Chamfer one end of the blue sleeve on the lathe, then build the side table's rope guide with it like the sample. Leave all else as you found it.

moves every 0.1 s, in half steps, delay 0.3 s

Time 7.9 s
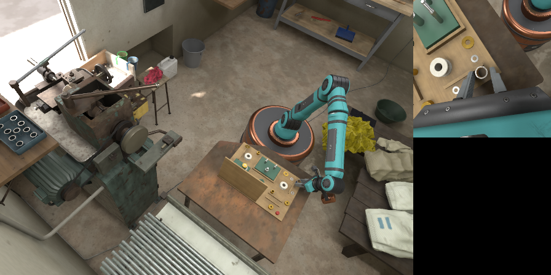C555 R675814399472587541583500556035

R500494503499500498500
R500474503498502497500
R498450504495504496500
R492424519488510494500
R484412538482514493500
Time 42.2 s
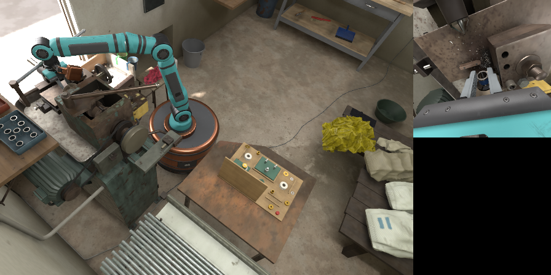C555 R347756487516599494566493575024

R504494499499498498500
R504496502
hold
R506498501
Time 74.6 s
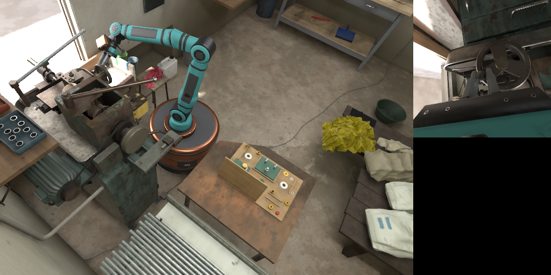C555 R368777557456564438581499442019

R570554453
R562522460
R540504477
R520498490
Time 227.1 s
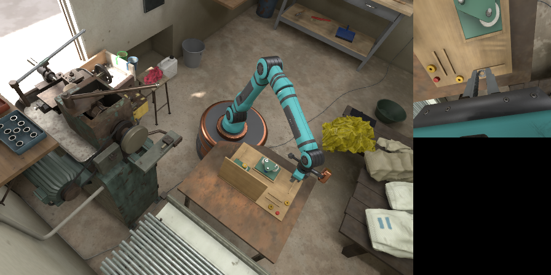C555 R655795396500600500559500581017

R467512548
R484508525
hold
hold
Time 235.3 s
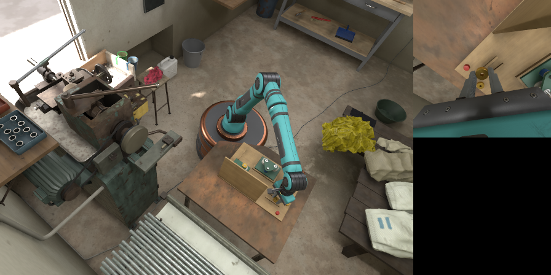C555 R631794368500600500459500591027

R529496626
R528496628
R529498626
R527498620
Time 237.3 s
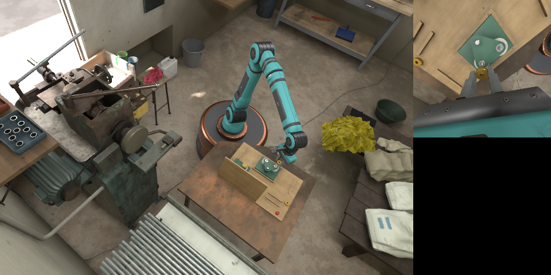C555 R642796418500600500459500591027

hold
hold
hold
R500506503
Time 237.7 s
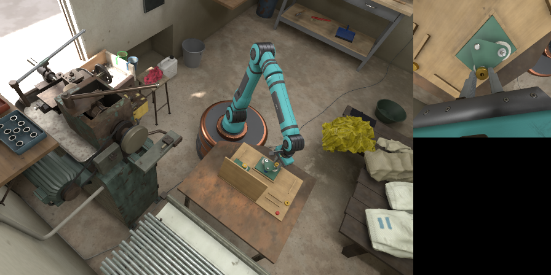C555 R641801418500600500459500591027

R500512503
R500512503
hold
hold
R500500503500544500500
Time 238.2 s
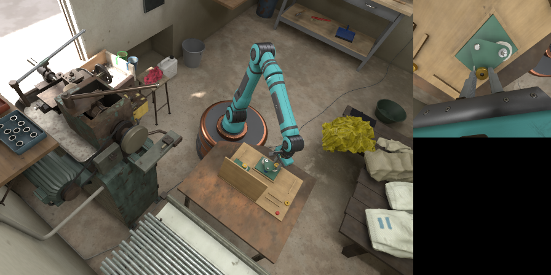C555 R641803418500600500459500591027

R500500503500586500500
R500500503500616500500
R500500503500624500500
R500500503500626500500
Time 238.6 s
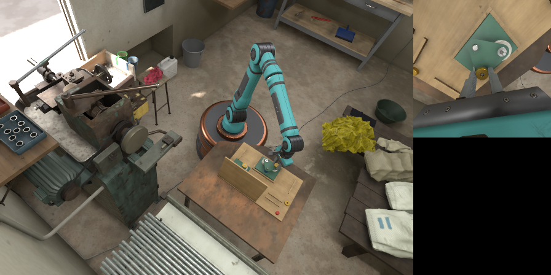C555 R641803418500600500472500596027

R500500503500626500500
R500500503500626500500
R500500503500626500500
R500500503500624500500
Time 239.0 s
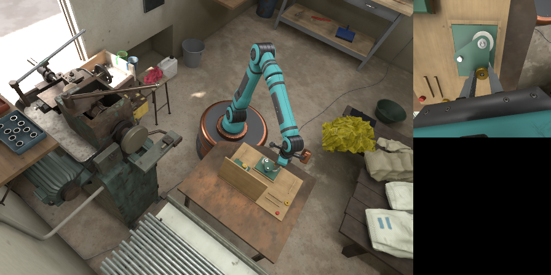C555 R641803418500600500546500589027

R500500503500624500500
R500500503500626500500
R500500503500626500500
R500500503500626500500
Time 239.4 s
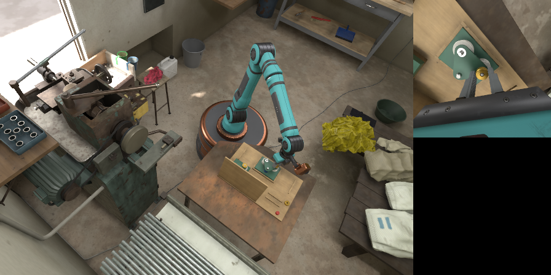C555 R641803418500600500595500532027

R500500503500626500500
R500500503500626500500
R500500503500626500500
R500500503500626500500
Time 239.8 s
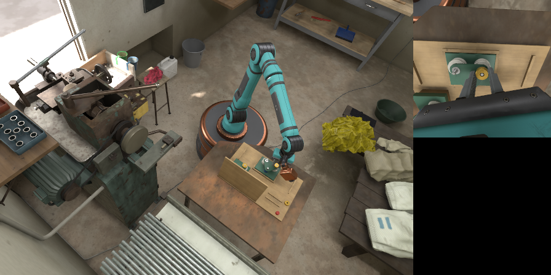C555 R641803418500600500590500456027

R500500503500626500500
R500500503500624500500
R500500503500624500500
R500500503500626500500
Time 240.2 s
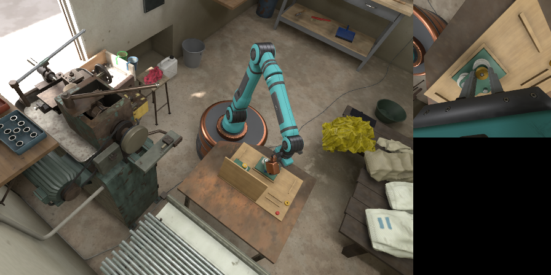C555 R641803418500600500533500406027

R500500503500626500500
R500500503500626500500
R500500503500618500500
R500500503500582500500
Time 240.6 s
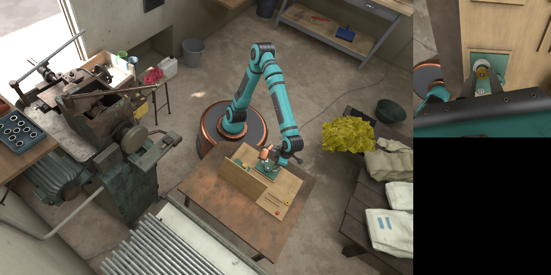C555 R641803418500600500458500409027

R500500503500542500500
hold
hold
hold
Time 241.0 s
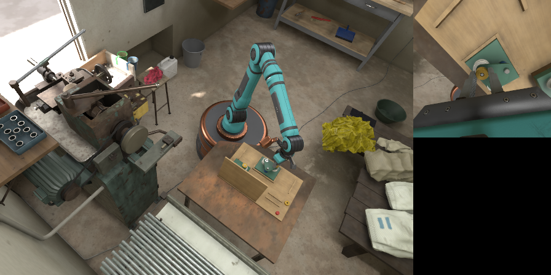C555 R641803418500600500412500453027

R500500503500454500510
R500500503500408500507
R500500503500374500500
R500496503500368500500
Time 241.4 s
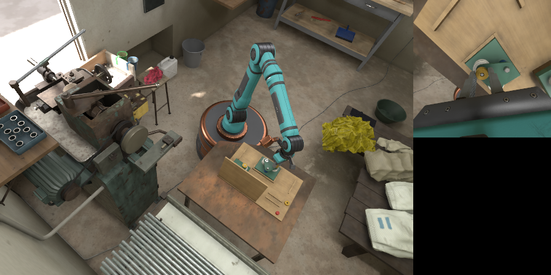C555 R641803418500600500412500453027

R500496503500366500500
R500496503500366500500
R500498503500366500500
R500498503497366500500
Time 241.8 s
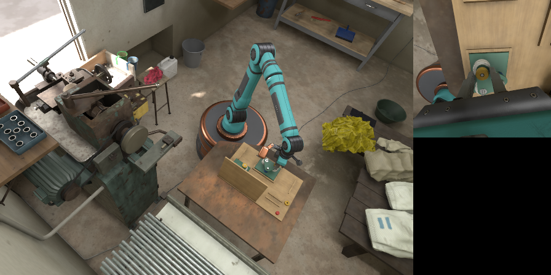C555 R641803418500600501467501406034

R500498503497366500500
R500496503499366498500
R498496501500366500500
R498496501500368500500
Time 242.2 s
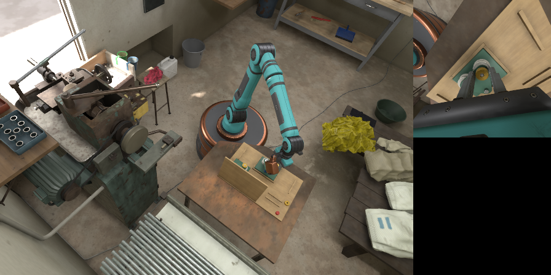C555 R641804418500600500548501412034

R500498503499368498500
R500498503499366498500
R500498503499366498500
R500496503500366500500
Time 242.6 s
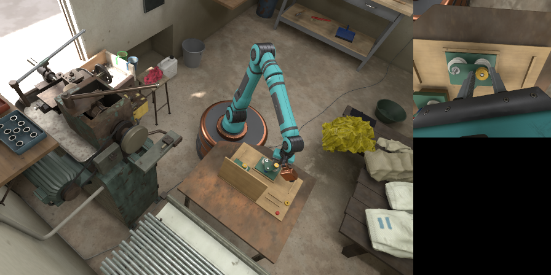C555 R641803418499600500597501476034

R500496503500366500500
R498496501500366500500
R498498501500368500500
R500498503502368499500
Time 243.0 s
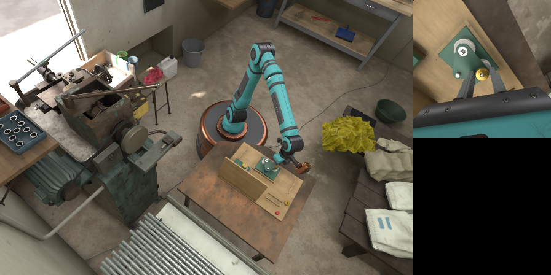C555 R641803418500600500583500556034

R501498502502366499500
R501498502500366500500
R500498503500366500500
R500496503500366500500
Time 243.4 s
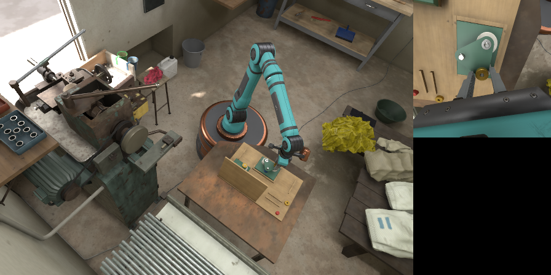C555 R641803418500600500515500599034

R500496503500366500500
R498496501500366500500
R500498503500368500500
R500498503501374502500
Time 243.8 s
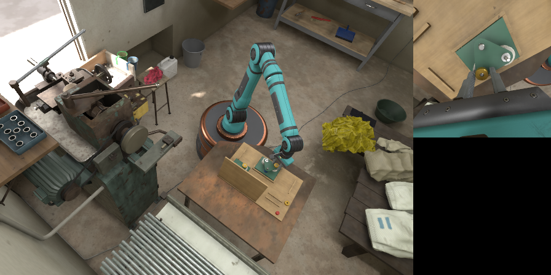C555 R641803418500600500436500577034

R500498503500412503500
hold
hold
hold
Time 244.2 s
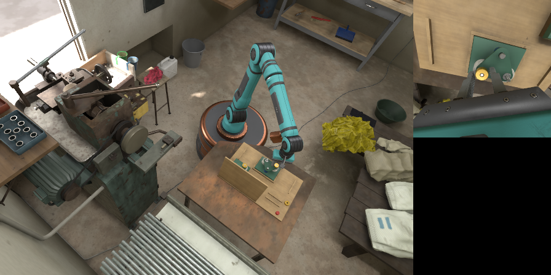C555 R641803418501600500400500508034

hold
R500498503500546500466
R500498503500592500500
R500498503499626498500
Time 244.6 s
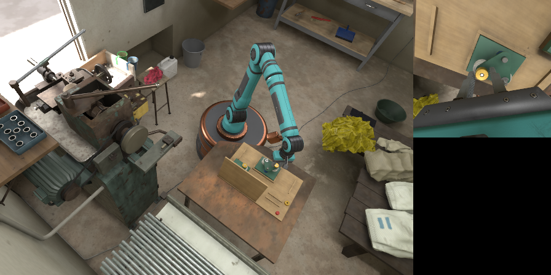C555 R641803418500600500400500497034

R498498501499632498500
R498498501499634498500
R498498501500634500500
R500498503500634500500
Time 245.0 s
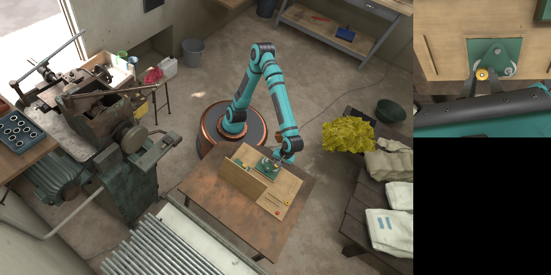C555 R641803418500600500419500558027

R500498503499634498500
R500498503499634498500
R500498503500634500500
R500498503500634500500
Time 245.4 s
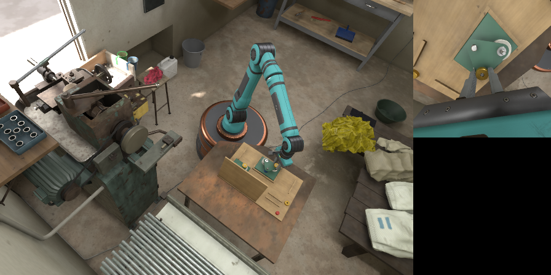C555 R641804418500600500478500598027

R500498503500634500500
R500498503500634500500
R500498503498634501500
R500498503498632501500
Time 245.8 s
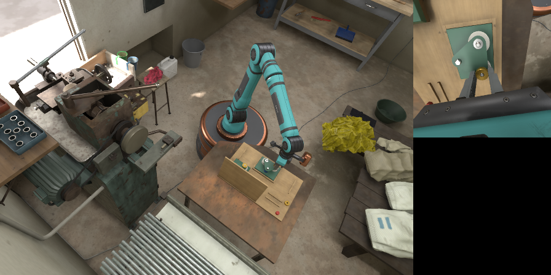C555 R641804418500600500558500582027

R500498503500632500500
R500498503500634500500
R500498503500634500500
R500498503500634500500
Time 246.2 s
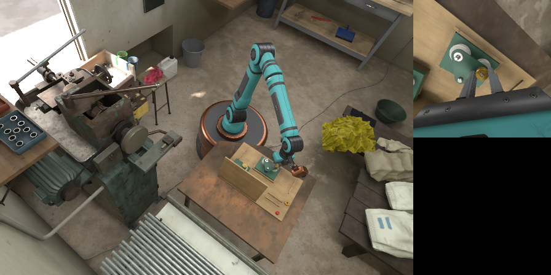C555 R641804418500600500599500512027

R500498503500634500500
R500498503500634500500
R500498503500634500500
R500498503500634500500
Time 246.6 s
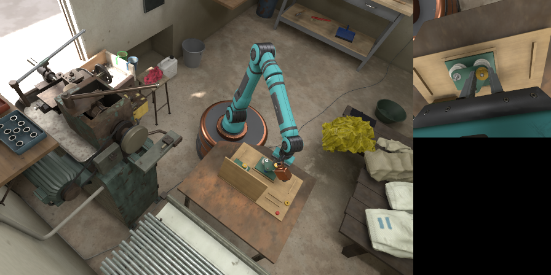C555 R641804418500600500576500435027

R500498503500634500500
R500498503500632500500
R500498503500632500500
R500498503500634500500
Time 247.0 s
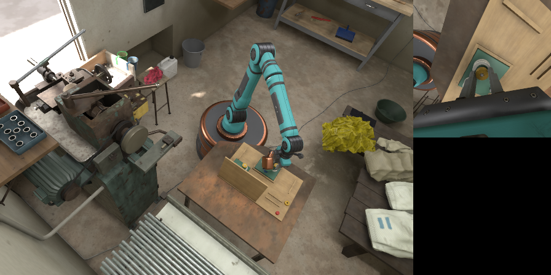C555 R641804418500600500502500400027

R500498503500626500500
R500498503500588500500
hold
hold
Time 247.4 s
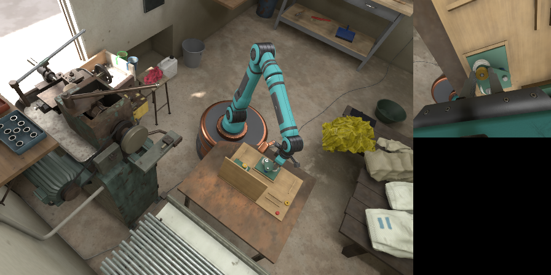C555 R641804418500600500428500431027

R500498503500502500500
hold
hold
R500498503500454500510
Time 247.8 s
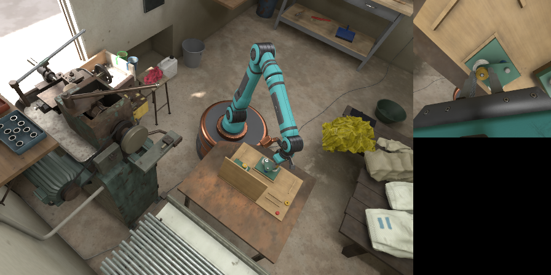C555 R641804418500600500411500454027

R500498503500408500507
R500498503500376500500
R500496503500368500500
R500496503500366500500
R500496503500366500500
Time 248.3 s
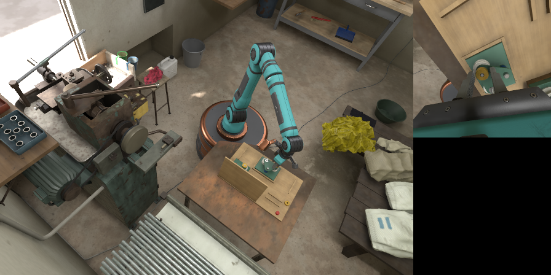C555 R641804418500600500440500420034

R500498503498366501500
R500498503497366500500
R500498503499366498500
R498496501499368498500
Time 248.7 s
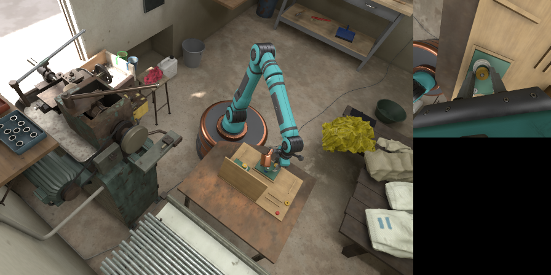C555 R641804418500600501519501402034

R500496500500368500500
R500496503500366500500
R500498503500366500500
R500498503499366498500
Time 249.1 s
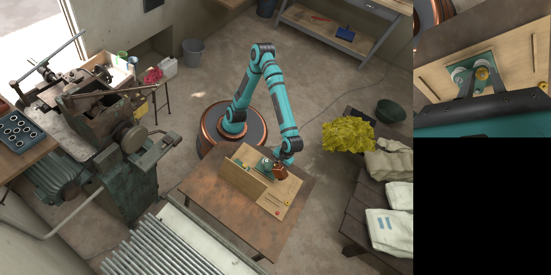C555 R641804418500600500579500439034

R500498503499368498500
R500496503499368498500
R498496501500366500500
R498496501500366500500
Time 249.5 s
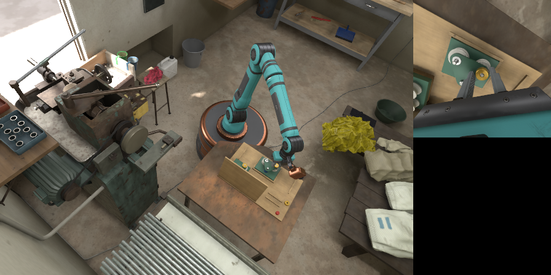C555 R641804418499600500598500518034

R498498501500366500500
R500498503502368499500
R500498503502366499500
R501498502500366500500
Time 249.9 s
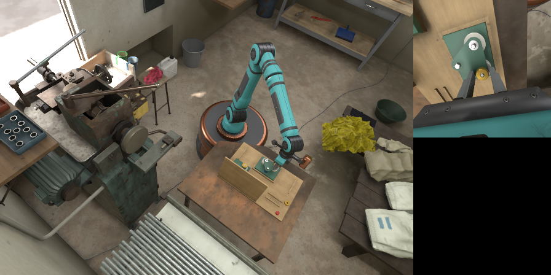C555 R641804418500600499544501590034

R501496502500366500500
R500496503500368500500
R500496503500368500500
R500498503500366500500
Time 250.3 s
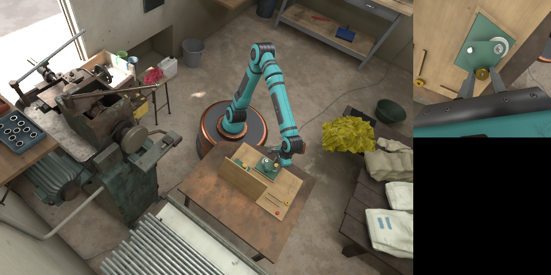C555 R641804418500600500473500596034

R500498503500366500500
R500498503501374502500
R500498503500414503500
R500498503498456501500
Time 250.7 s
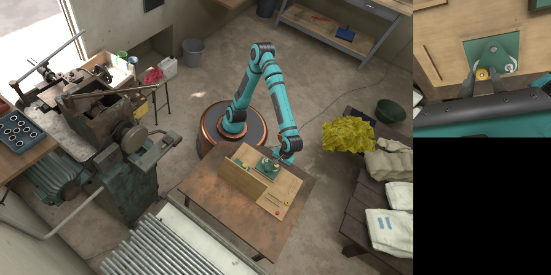C555 R641804418501600500411501545034

hold
hold
hold
R500496500500548500466
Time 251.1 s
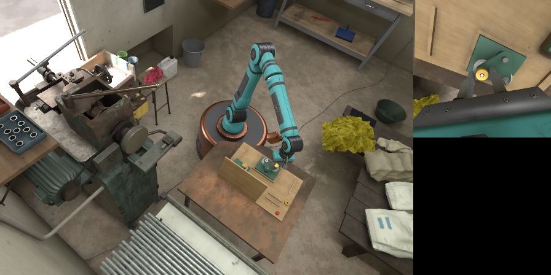C555 R641804418500600500400500497034

R500496500500594500500
R498496501500626500500
R498496501500634500500
R498496501500634500500
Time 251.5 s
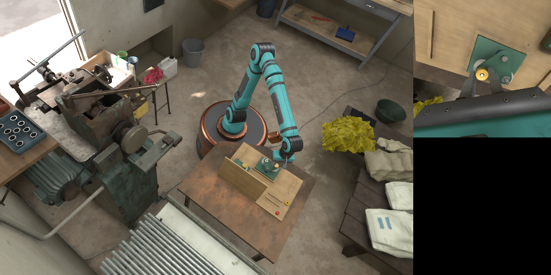C555 R641804418500600500402500521027

R498496501500634500500
R498496501500634500500
R498496501500636500500
R500496503500636500500
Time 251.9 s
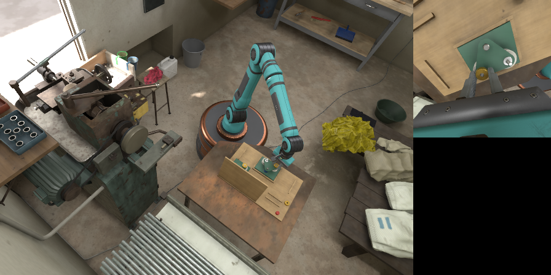C555 R641804418500600500441500580027

R500496503500636500500
R500496503500634500500
R500496503500634500500
R500496503500634500500
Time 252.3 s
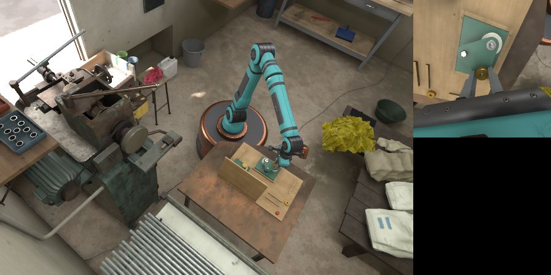C555 R641804418500600500530500595027

R500496503500634500500
R500496503500634500500
R500496503500634500500
R500496503500634500500
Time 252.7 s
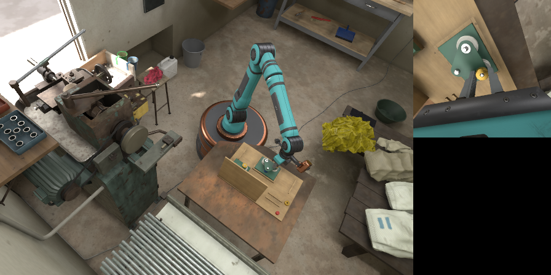C555 R641804418500600500591500542027

R500496503500634500500
R500496503500632500500
R500496503500632500500
R500496503500634500500
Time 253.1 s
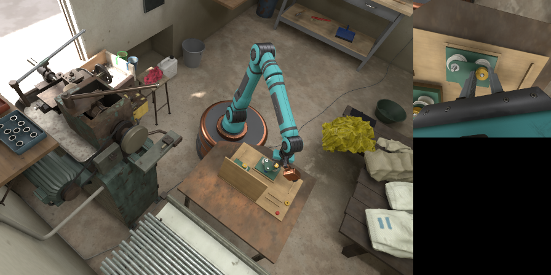C555 R641804418500600500595500470027

R500496503500634500500
R500496503500634500500
R500496503500634500500
R500496503500634500500
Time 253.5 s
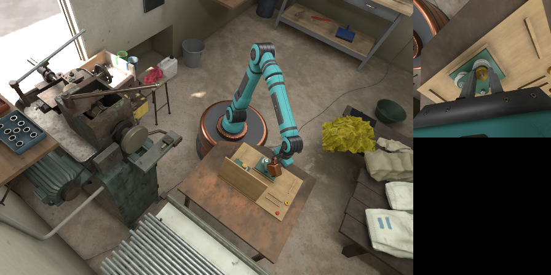C555 R641804418500600500542500409027

R500496503500634500500
R501496502500634500500
R501496502500626500500
R501496502502586499500
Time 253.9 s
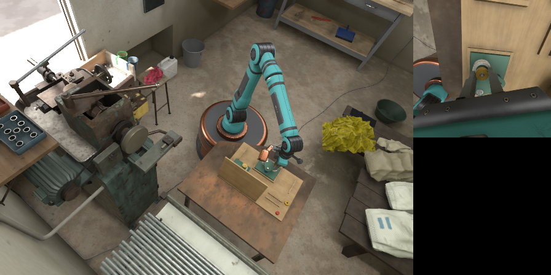C555 R641804418500600500461500408027

R501496502502542499500
hold
R500496503500502500500
hold
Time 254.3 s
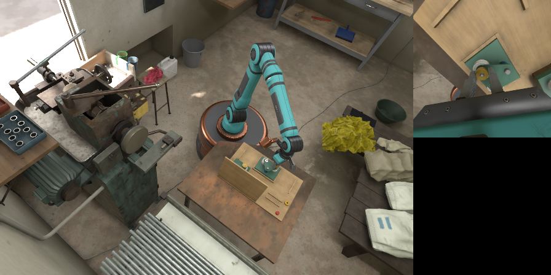C555 R641804418500600500412500453027

hold
R500496503500454500510
R500496503500408500507
R500496503500374500500
R498498501500366500500
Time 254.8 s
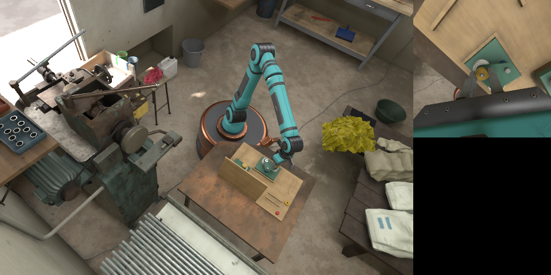C555 R641804418500600500411500454027

R500498503499366498500
R500498503499366498500
R500498503499366498500
R500498503498366501500
